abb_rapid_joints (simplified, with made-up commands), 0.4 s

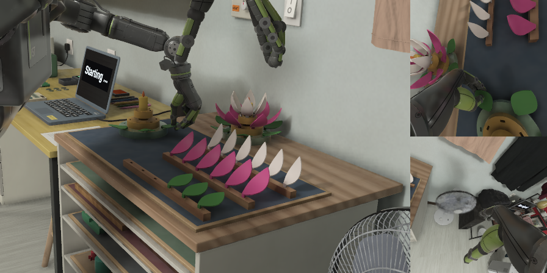R joints 80 79 -43 114 -98 93 -149, 421 -380 386, 0 -1 -100, 100 0 0, 96, tips 15 -12 123, 21 106 124, 4 106 125, -13 107 122, -28 104 102. L joints 39 77 -56 90 82 -63 -12, 387 472 49, -40 17 -90, -84 34 43, 0, tips 15 -41 123, 28 -55 126, 7 -55 127, -10 -43 56, -22 -42 51. Torso joints 454. Base. Camera 334 -1085 493, 9 95 -29, 100 -8 4
T_ROB_R: MoveAbsJ [79.9,78.8,-43.3,113.8,-97.8,93.4,-149.0], v10, fine, tool0;
T_ROB_R: g_MoveTo 96.0;
T_ROB_R: Set_thumb [14.9,-12.0,123.1];
T_ROB_R: Set_index [21.1,105.6,124.2];
T_ROB_R: Set_middle [3.9,106.3,125.3];
T_ROB_R: Set_ring [-12.5,106.7,121.6];
T_ROB_R: Set_little [-28.2,104.4,102.2];
T_ROB_L: MoveAbsJ [39.3,77.3,-56.0,90.4,81.9,-63.2,-11.6], v10, fine, tool0;
T_ROB_L: g_MoveTo 0.0;
T_ROB_L: Set_thumb [14.8,-40.6,122.7];
T_ROB_L: Set_index [27.6,-55.5,125.9];
T_ROB_L: Set_middle [7.1,-54.8,126.6];
T_ROB_L: Set_ring [-10.2,-42.9,55.9];
T_ROB_L: Set_little [-22.1,-41.8,51.1];
Set_torso [454.1];
Set_base [0.0,0.0,0.0];

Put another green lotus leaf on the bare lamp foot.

T_ROB_L: MoveAbsJ [40.0,76.6,-55.8,89.8,81.8,-64.6,-11.7], v10, fine, tool0;
T_ROB_L: g_MoveTo 24.7;
T_ROB_L: Set_thumb [14.7,-26.2,123.6];
T_ROB_L: Set_index [26.0,-66.1,124.7];
T_ROB_L: Set_middle [6.0,-66.3,125.0];
T_ROB_L: Set_ring [-10.2,-40.2,60.6];
T_ROB_L: Set_little [-22.1,-41.2,54.7];
Set_base [-0.1,0.1,0.0];
